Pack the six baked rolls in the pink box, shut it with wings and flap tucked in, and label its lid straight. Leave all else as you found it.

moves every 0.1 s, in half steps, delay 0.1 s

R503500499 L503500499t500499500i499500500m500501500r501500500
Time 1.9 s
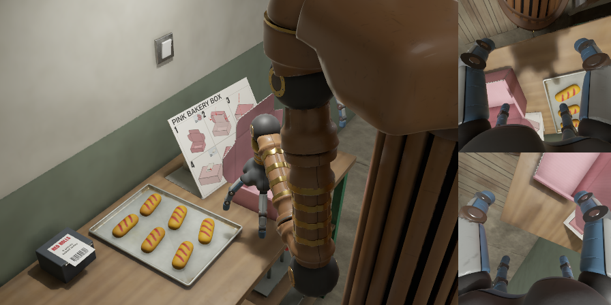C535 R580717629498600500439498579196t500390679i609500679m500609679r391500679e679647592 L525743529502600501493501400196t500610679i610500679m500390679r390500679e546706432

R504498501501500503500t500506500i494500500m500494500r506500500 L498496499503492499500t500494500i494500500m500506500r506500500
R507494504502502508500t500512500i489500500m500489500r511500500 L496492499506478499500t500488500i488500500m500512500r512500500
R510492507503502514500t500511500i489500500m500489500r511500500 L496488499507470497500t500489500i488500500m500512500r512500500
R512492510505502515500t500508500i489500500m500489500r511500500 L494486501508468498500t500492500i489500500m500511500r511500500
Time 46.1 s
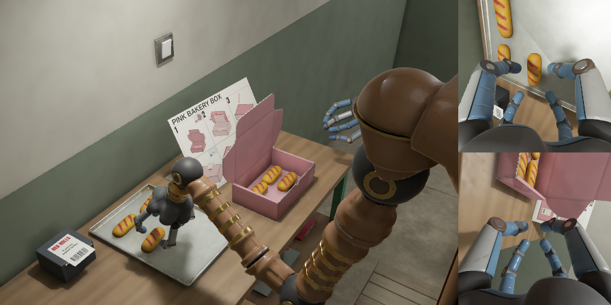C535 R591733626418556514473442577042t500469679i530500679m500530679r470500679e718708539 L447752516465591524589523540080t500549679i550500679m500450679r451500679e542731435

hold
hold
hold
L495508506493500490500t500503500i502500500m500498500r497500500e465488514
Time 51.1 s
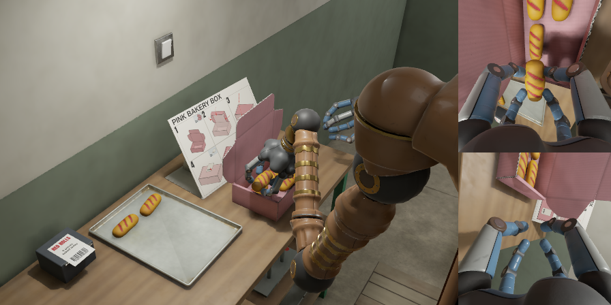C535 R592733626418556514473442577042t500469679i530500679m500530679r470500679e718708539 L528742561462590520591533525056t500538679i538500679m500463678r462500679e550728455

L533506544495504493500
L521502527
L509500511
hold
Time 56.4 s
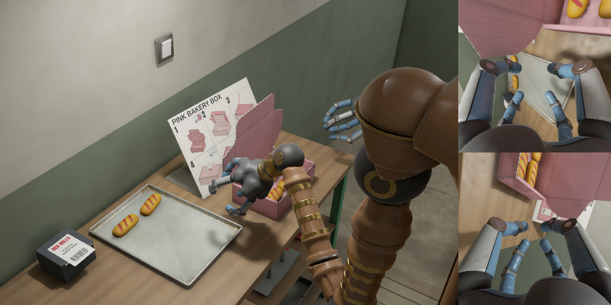C535 R592733626418556514473442577042t500469679i530500679m500530679r470500679e718708539 L496737538443572539581542540079t500549679i550500679m500450679r451500679e568736425

L394516506497496489500
L397518514495496487500
L400520519495496485500e397478544
L404522531494496483500
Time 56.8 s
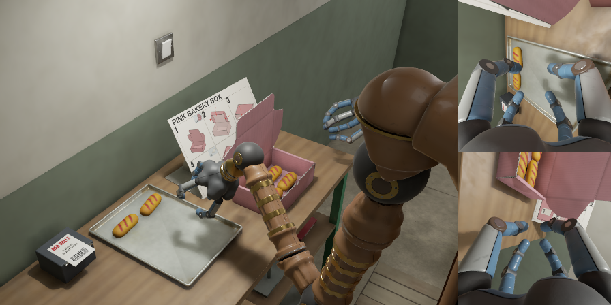C535 R592733626418556514473442577042t500469679i530500679m500530679r470500679e718708539 L475741539447577536583537542079t500549679i550500679m500450679r451500679e552734432

L407524539494496483500
L413526547494496483500
L423526548494496483500
L435522544494498486500
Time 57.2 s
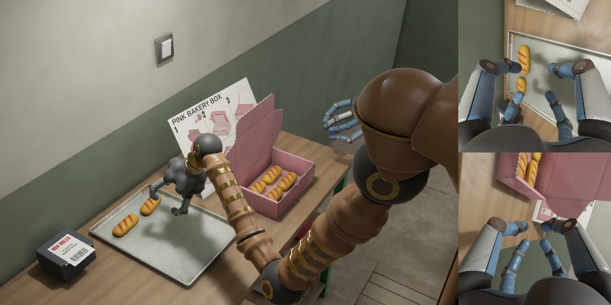C535 R592733626418556514473442577042t500469679i530500679m500530679r470500679e718708539 L451748548458586528586528543079t500549679i550500679m500450679r451500679e529726443

L448516533495498490500
L464510524498498493500
L479506514501500496500
hold
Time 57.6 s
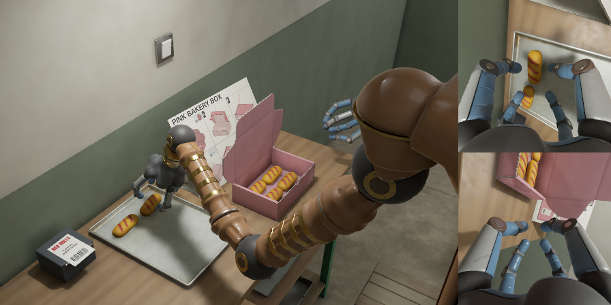C535 R591733626418556514473442577042t500469679i530500679m500530679r470500679e718708539 L439752556465591523587523544079t500549679i550500679m500450679r451500679e516716453

hold
L501498499500500500500
hold
hold
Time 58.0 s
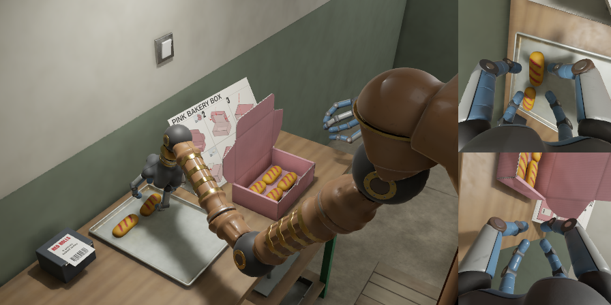C535 R592733626418556514473442577042t500469679i530500679m500530679r470500679e719708539 L438752557465591524587522544079t500549679i550500679m500450679r451500679e515716454

L494508503494500492500t500503500i502500500m500497500r497500500
L486516509487500482500
L481518512484500477500m500498500
L481518512483500474500
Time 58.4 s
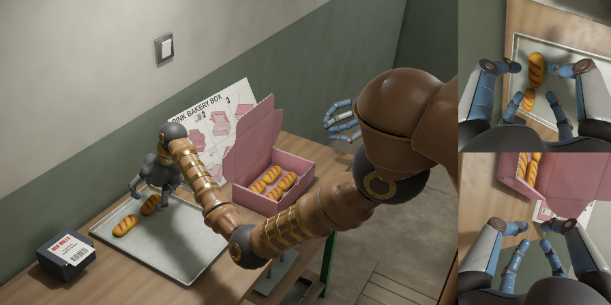C535 R592733626418556514473441577042t500469679i530500679m500530679r470500679e718708539 L437755558472594519589518543083t500551679i551500679m500448679r449500679e511711458

L483520512482502472500
L485522510483502474500
L490528505488500481500
L497534500492500488500
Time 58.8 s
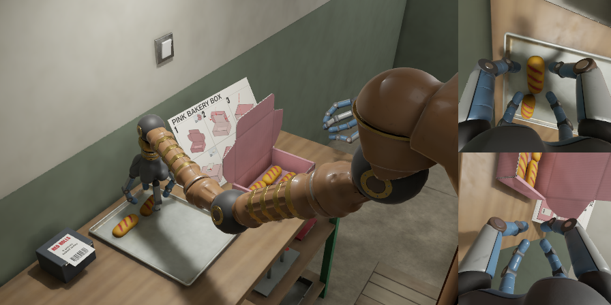C535 R591733626418556514473442577042t500469679i530500679m500530679r470500679e719708539 L433761561492600505591505540085t500552679i552500679m500448679r448500679e501694472

L500532497494500492500
L500524497497500494500
L500514497500500497500
hold
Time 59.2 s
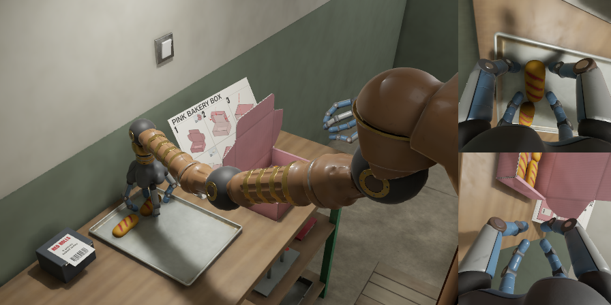C535 R592733626418556514473442577042t500469679i530500679m500530679r470500679e719708538 L433768561500600500591500540085t500552679i552500679m500448679r448500679e498685480

hold
Lt500497500i499500500m500502500r502500500
Lt500492500i493500500m500507500r508500500
Lt500488500i489500500m500511500r512500500
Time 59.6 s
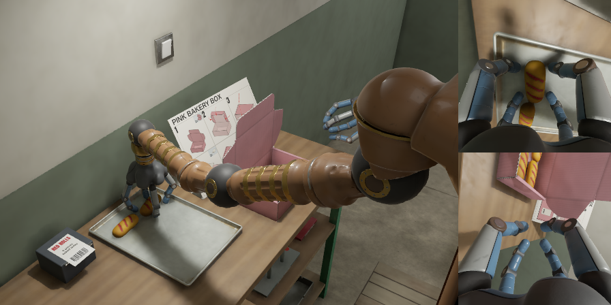C535 R592733626418556514473442577042t500469679i530500679m500530679r470500679e719708539 L433768561500600500591500540082t500550679i551500679m500449679r449500679e498684480

Lt500494500i490500500m500511500
Lt500495500i496500500m500504500r505500500
Lr501500500
Lt500495499i496500499m500503499r504500499
Lm500504499r505500499
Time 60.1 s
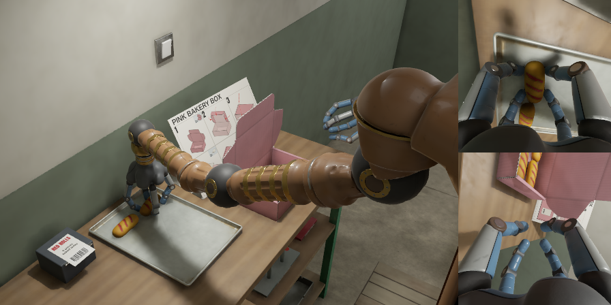C535 R592733626418556514473442577042t500469679i530500679m500530679r470500679e719708539 L433768561500600500591500540063t500540679i542500679m500458679r459500679e498684480

Li496500499
Lt500497499i497500499m500503499r504500499
hold
L501500496
L503482494503500506500t500499500
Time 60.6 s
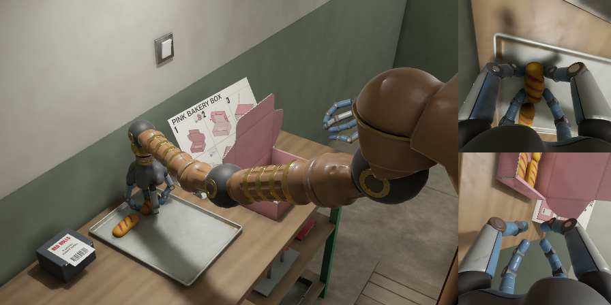C535 R592733626418556514473442577042t500469679i530500679m500530679r470500679e719708539 L433768561500600500591500540056t500537678i538500678m500461678r463500678e498684480

L504462493506500511500m500501500r501500500e509540464
L508446491510500515500t500501501i500500501m500500501r499500501e511552453
L511434488513500518500e515552451
L518436484515500519500
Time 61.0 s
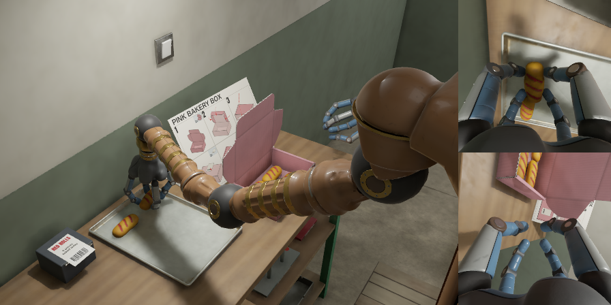C535 R591733626418556514473442577042t500469679i530500679m500530679r470500679e719708539 L434759561491599506591506541058t500537679i539500678m500460678r462500679e500694472

L529444478514500521500t500499500
L539454473512502522500
L551464463514504524500
L565474451514504524500r501500500e565574430
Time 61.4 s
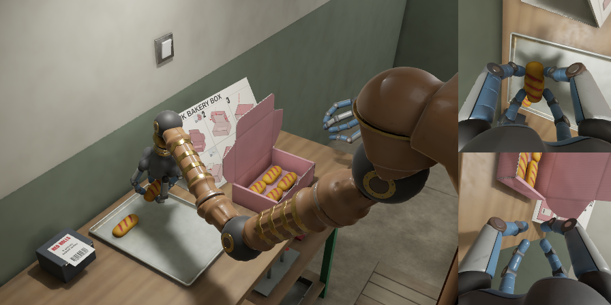C535 R592733626418556514473442577042t500469679i530500679m500530679r470500679e718708538 L441747556475595517590517541058t500537679i539500679m500460679r461500679e508708460

L576480445514504524500e575570425
L583484446514504524500e591566429
L590484450512504522500
L596484455509504519500
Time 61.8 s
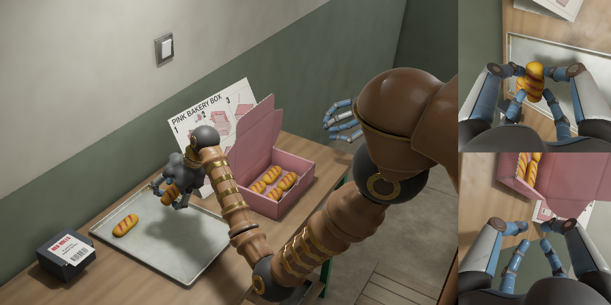C535 R592733625418556514473442577042t500469679i530500679m500530679r470500679e718708539 L457743545459587529587528540057t500537679i539500679m500460679r461500679e527725443

L598484465506504517500
L599484472503504511500
L601484479499504507500
L601484488
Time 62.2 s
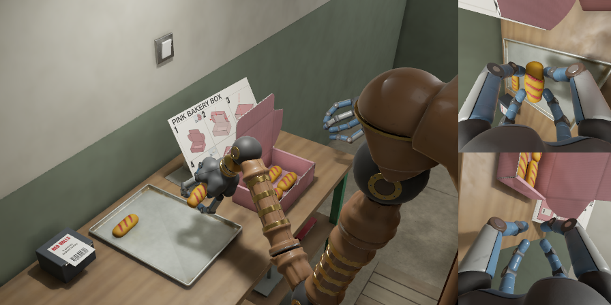C535 R592733626418556514473442577042t500469679i530500679m500530679r470500679e718708539 L479739539451580534585535538057t500537679i539500679m500460679r462500679e550733433

L603486500497504500500
L600490513496504499500
L596492529493504496500
L592496545493504493500
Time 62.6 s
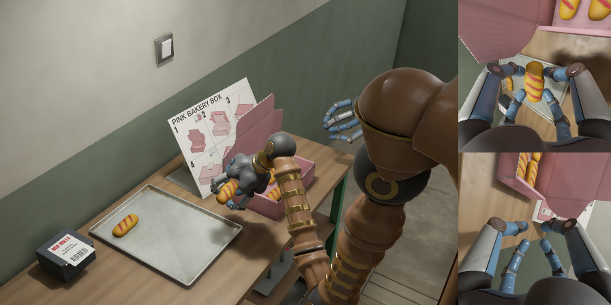C535 R592733626418556514473442577042t500469679i530500679m500530679r470500679e718708539 L499737540452581534586537535057t500537679i539500679m500460679r462500679e559735431

L582500559493504493500e448484553
L572506569494506492500e440478565
L562508577495506490500e442472574
L558508581495506490500t500499500e449466581
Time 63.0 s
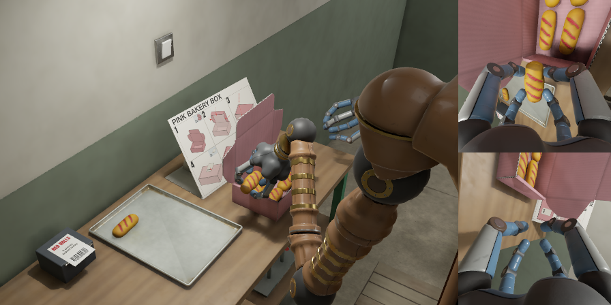C535 R592733626418556514473442577042t500469679i530500679m500530679r470500679e718708539 L519738555457585531589534530057t500537679i539500679m500460679r462500679e549732441

L557508583495506490500
L556510584494506489500m500501500
L556510584495506487500i499500500
L554508586497506489500
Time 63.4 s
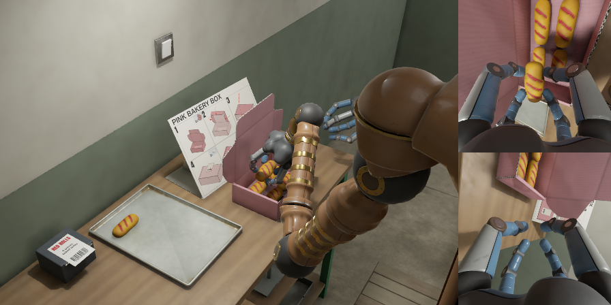C535 R592733626418556514473442577042t500469679i530500679m500530679r470500679e718708539 L532741574464589527592530525057t500537679i539500679m500461679r462500679e541724460

L551508577498506490500r502500500
L542506563498506490500m500501500e497460562
L533504550498504493500t500499499r502500499e498466550
L521500536500502494500i498500499
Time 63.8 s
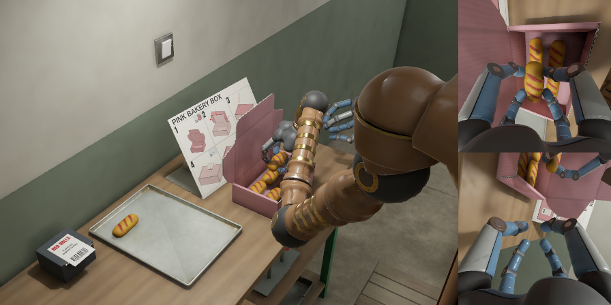C535 R592733626418556514473442577042t500469679i530500679m500530679r470500679e718708539 L543743591470592525594525522057t500537679i539500679m500461679r462500679e540715476

L514500521
L505498507503502497500t500499500
Li499500500
hold
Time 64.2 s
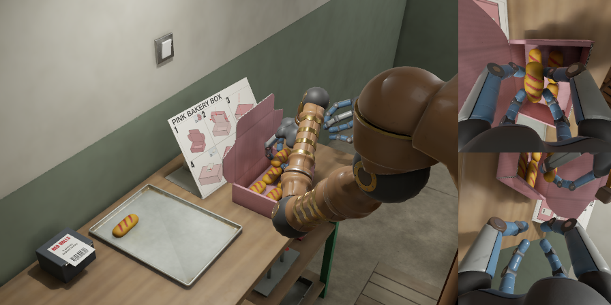C535 R592733626418556514473442577042t500469679i530500679m500530679r470500679e718708539 L545743595472593525595523521056t500536679i538500679m500461679r463500679e540711481

hold
hold
L499514499493500490500
L496532502486500479500
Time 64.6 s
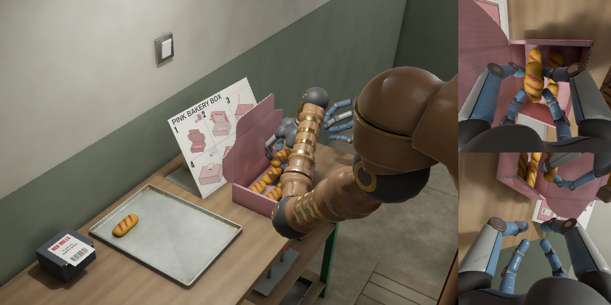C535 R592733626418556514473442577042t500469679i530500679m500530679r470500679e718708539 L546744595473593525595522520056t500536679i538500679m500461679r463500679e540711481

L494538503483500474500
L496540504482502472500
L497540503485502475500
L496538502488500481500
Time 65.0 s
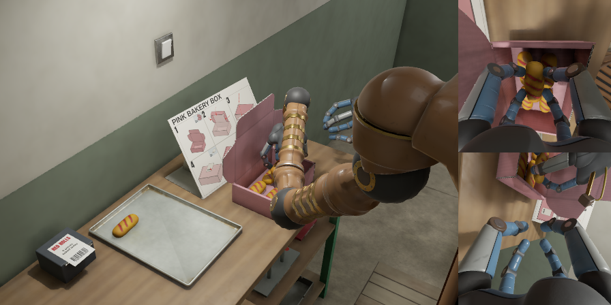C535 R592733626418556514473442577042t500469679i530500679m500530679r470500679e718708539 L545754596492599512598506518056t500536679i538500679m500461679r463500679e539708485

L497534500494500489500
L499526499498500496500
L500512497
L500502497
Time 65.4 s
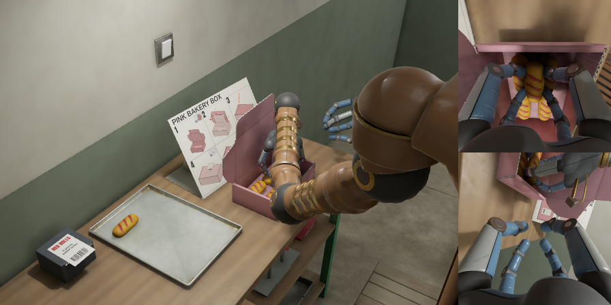C535 R592733626418556514473442577042t500469679i530500679m500530679r470500679e718708539 L545761596499600507598500518056t500536679i538500679m500461679r463500679e539706488

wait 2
Lt500501500i500500499r499500500
Lt500506500i505500500m500496500r495500500
Lt500511500i509500500m500492500r490500500
Lt500511500i510500501m500491500r489500501
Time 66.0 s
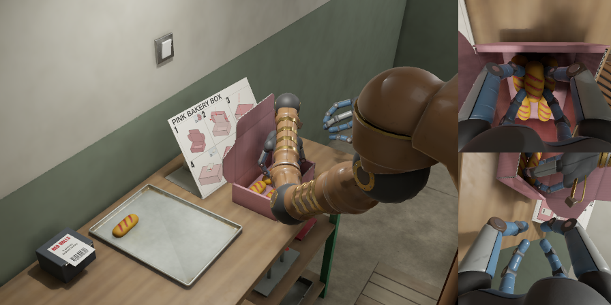C535 R592733626418556514473442577042t500469679i530500679m500530679r470500679e718708539 L545761596499600507598500518058t500538679i539500678m500460679r462500678e540706488

Li507500500m500493500r490500501
Lr492500501
Lr494500500
Lr495500500
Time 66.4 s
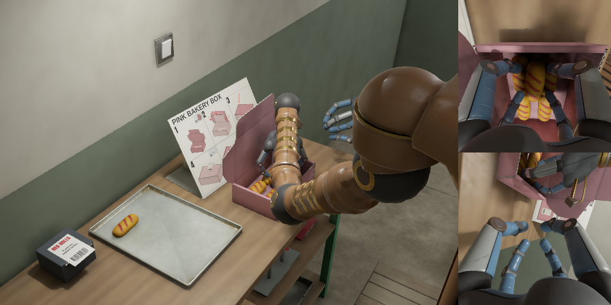C535 R592733626418556514473442577042t500469679i530500679m500530679r470500679e718708539 L545761597499600507598500518078t500549679i549500679m500451679r451500679e540706488

L500486494501500501500
L501462493505500507500
L502446491509500514500r501500500e494504495
L505446491515500522500r503500500e497512486
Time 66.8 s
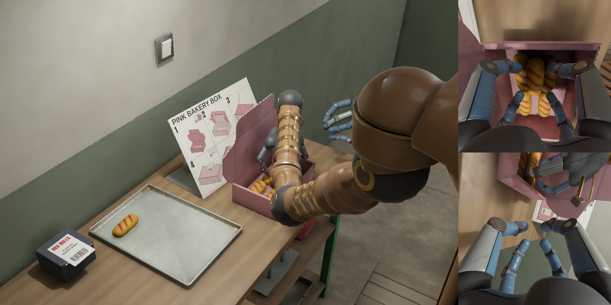C535 R592733626418556514473442577042t500469679i530500679m500530679r470500679e718708539 L545756596495599510598503518079t500549679i549500679m500451679r447500679e539706487

L502450486520500529500e502520477
L498452479521500530500r502500500
L486460460517500526500
L463474433511498518500
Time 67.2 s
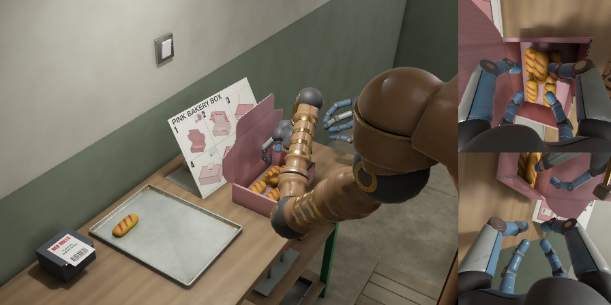C535 R592733626418556514473442577042t500469679i530500679m500530679r470500679e718708539 L545744593475594524596520520079t500549679i549500679m500451679r450500679e539712481

L447486416506496511500
L441490407505498510500
L441490405502498510500e503538421
L441490405502496510500e510534422
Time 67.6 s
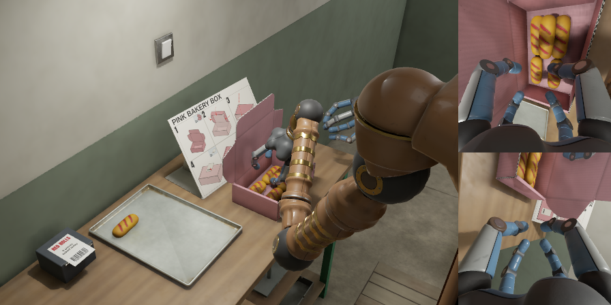C535 R591733626418556514473442577042t500469679i530500679m500530679r470500679e718708539 L533741574467590529594527522079t500549679i549500679m500451679r450500679e540722464

L441490405502496510500e524534421
L442490403502496510500e537534422
L441490405502496510500
L440490406502496510500
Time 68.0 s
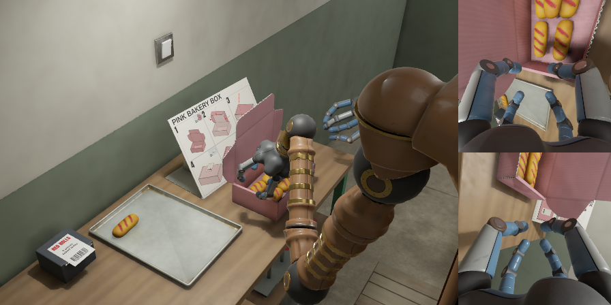C535 R592733626418556514473442577042t500469679i530500679m500530679r470500679e718708539 L520738554461587531591532525079t500549679i549500679m500451679r450500679e546730445

L436492408503496508500
L430496411502496507500
L422500422500496506500
L410504436500496506500
